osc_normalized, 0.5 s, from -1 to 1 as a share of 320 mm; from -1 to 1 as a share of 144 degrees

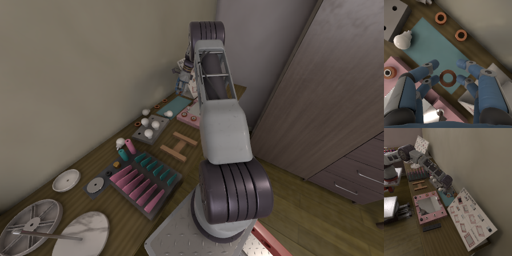R 934 -388 102, 22 31 -92, 83 -56 0, 33, tips 18 -24 147, 18 24 147, -18 25 147, -18 -26 147. Base. Camera 296 132 571, 49 -50 -72, -71 -70 0

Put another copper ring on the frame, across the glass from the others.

[-0.214, -0.388, -0.025, 0.003, 0.000, -0.077, 0.48, 0.000, 0.000, 0.000, 0.000, 0.000, 0.000, 0.000, -0.004, 0.003, 0.000, 0.007, 0.000, 0.000, 0.000, 0.000]
